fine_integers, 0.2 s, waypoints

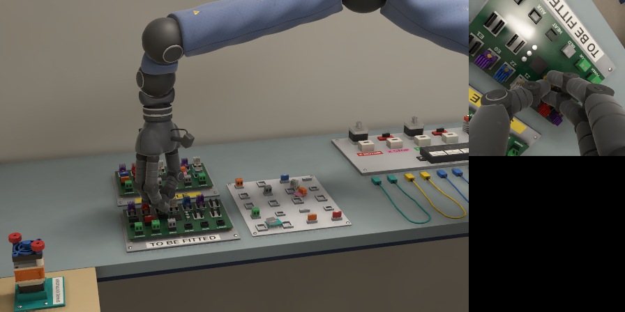R 913 53 47, -8 11 -99, 8 99 10, 0, tips 0 -6 175, 15 8 177, -15 2 175. Base. Camera 6 1234 774, 48 -78 -39, -85 -52 -1
91287,5303,4688,-1204,-30529,-1605,0,0,-608,17460,1517,847,17696,-1517,183,17482,0,0,0

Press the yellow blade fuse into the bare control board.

91416,5371,4399,-1206,-30530,-1585,0,0,1985,15938,1517,-1829,16226,-1517,-1550,16494,0,-2,2
